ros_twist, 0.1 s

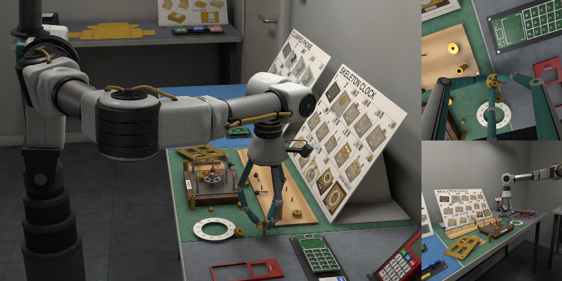R 503 -358 39, 0 0 -100, -77 -63 0, 25, tips 0 -18 200, 17 9 200, -16 9 200. Camera 178 -1413 683, 17 91 -38, 98 -19 -1

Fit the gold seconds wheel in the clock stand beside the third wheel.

twist: {linear: {x: 0.000, y: 0.000, z: 0.000}, angular: {x: 0.00, y: 0.00, z: 0.00}}
gripper: {position: 0.024}
thumb: {thumb_x: 0.000, thumb_y: 0.000, thumb_z: 0.000}
index: {index_x: 0.000, index_y: 0.000, index_z: 0.000}
middle: {middle_x: 0.000, middle_y: 0.000, middle_z: 0.000}
